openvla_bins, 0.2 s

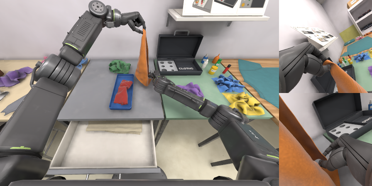R 61 -130 676, -66 -16 74, 67 -56 48, 4, tips 13 28 104, 13 52 105, 5 37 62, -8 34 55, -17 33 49. L 18 -300 477, 66 45 61, -70 66 27, 0, tips 12 -34 103, 15 -44 103, 5 -38 53, -8 -36 47, -18 -35 43. Base. Head 0 49. Camera 1266, 0 -66 -75

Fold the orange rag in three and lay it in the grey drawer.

128 128 128 128 128 128 14 128 128 129 128 128 129 128 128 129 128 128 129 128 128 128 128 128 128 128 128 128 0 128 128 128 128 128 128 128 128 128 128 128 128 128 128 128 128 128 128 128 128
